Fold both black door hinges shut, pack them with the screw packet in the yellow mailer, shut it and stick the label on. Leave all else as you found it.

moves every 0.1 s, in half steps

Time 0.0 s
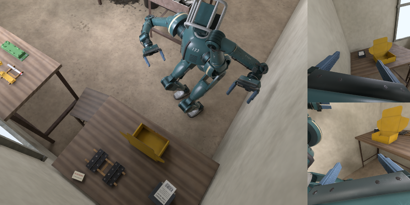C565 R501820480543523413411494455110e487835597 L605758379434511426436543564110e577725447

hold
L503496495504494505500
L509490487513484509500
L518484483521474516500
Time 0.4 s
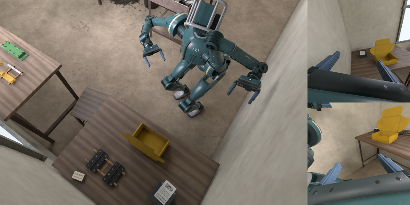C565 R501820480543523413411494455110e487835597 L607756377439513422429535561110e575725447

L527482483530466521500
L533486489532460524500
L535492498534460525500e451526485
L533500506533460527500e451530473
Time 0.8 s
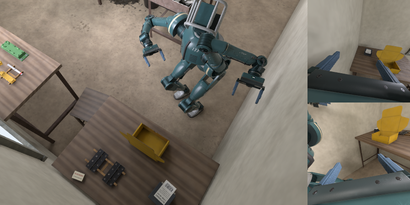C565 R501820480543523413411494455110e487835597 L613754376459524412410508544110e566730446

L530506512535460528500e456528476
L526508514535460528500
L524510518536462526500
L522512519535464528500
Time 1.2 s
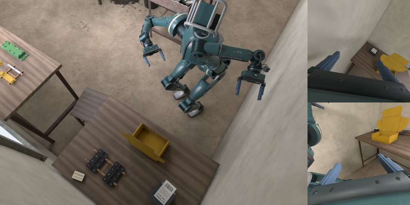C565 R501820480543523413411494455110e487835597 L619756379478541411403481515110e558735442

L521514520537464529500
L522516523537464529500
L521516525537464529500
L521518529538466530500
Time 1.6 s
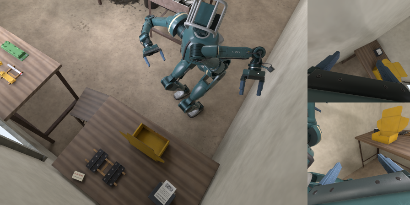C565 R501820480543523413411494455110e487835597 L623759384489560421410460482110e555738438

L520522534540470531500e517492484
L526528548536486522500e533478497
L532534567529506509500
L535538574517526493500
